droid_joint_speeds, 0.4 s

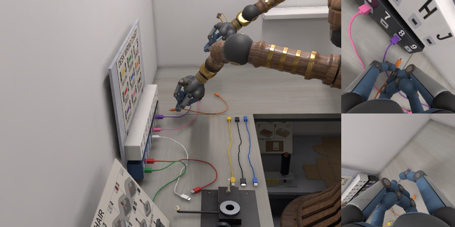R joints 93 112 -103 123 61 -24 -127, 690 -520 243, 77 6 -63, -63 -4 -78, 0, tips 0 26 137, 17 0 178, 0 -26 95, -17 0 179. L joints -6 102 -123 81 64 -65 -74, 810 -176 75, 64 7 -76, 76 7 65, 0, tips 0 -26 138, 9 -12 174, 0 25 96, -10 -12 174. Torso joints 186. Base. Camera 508 1443 962, 17 -85 -49, -98 -17 -6

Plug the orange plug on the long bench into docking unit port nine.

[0.00, 0.00, 0.00, 0.00, 0.00, 0.00, 0.00, 1.00, 0.000, 0.000, 0.000, 0.000, 0.000, 0.000, 0.000, 0.000, 0.000, 0.000, 0.000, 0.000, -0.01, -0.10, -0.01, -0.20, -0.02, 0.10, -0.15, 1.00, 0.000, 0.000, 0.000, 0.000, 0.000, 0.000, 0.000, 0.000, 0.000, 0.000, 0.000, 0.000, 0.001, 0.000, 0.000, 0.000]
